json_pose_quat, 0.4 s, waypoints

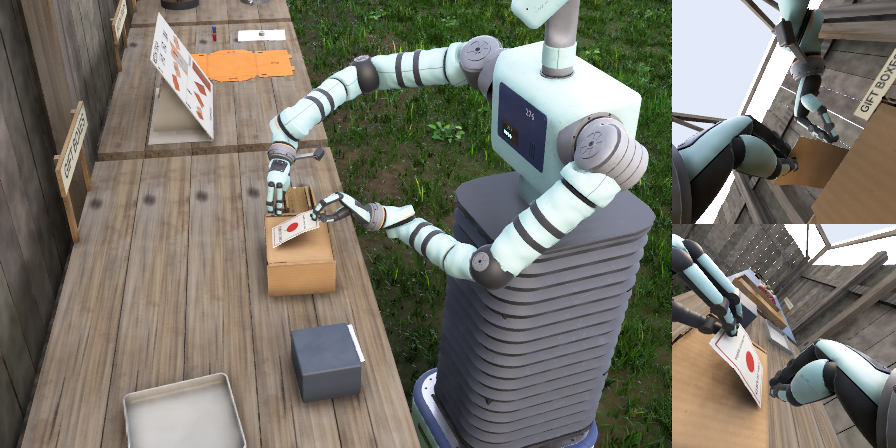R 598 -144 133, 18 29 -94, 50 80 34, 0, tips 12 34 104, 18 40 105, 4 41 105. L 522 -92 134, 96 8 -27, -28 15 -95, 0, tips 13 -35 105, 17 -45 105, 4 -45 106. Base. Camera 904 1167 1008, -27 -78 -56, -95 32 1
{"right": {"position": [0.598, -0.144, 0.133], "rotation": [0.046, 0.272, 0.946, 0.167], "gripper": 0.000, "thumb": [0.012, 0.034, 0.104], "index": [0.018, 0.040, 0.105], "middle": [0.004, 0.041, 0.105]}, "left": {"position": [0.522, -0.092, 0.134], "rotation": [0.478, -0.536, 0.590, -0.370], "gripper": 0.000, "thumb": [0.013, -0.035, 0.105], "index": [0.017, -0.045, 0.105], "middle": [0.004, -0.045, 0.106]}, "base": [0.000, 0.000, 0.000]}

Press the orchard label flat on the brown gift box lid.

{"right": {"position": [0.595, -0.128, 0.127], "thumb": [0.012, 0.038, 0.103], "index": [0.018, 0.041, 0.105]}, "left": {"position": [0.514, -0.091, 0.109], "rotation": [0.477, -0.536, 0.590, -0.369], "thumb": [0.013, -0.041, 0.102], "index": [0.017, -0.041, 0.104], "middle": [0.003, -0.043, 0.105]}}
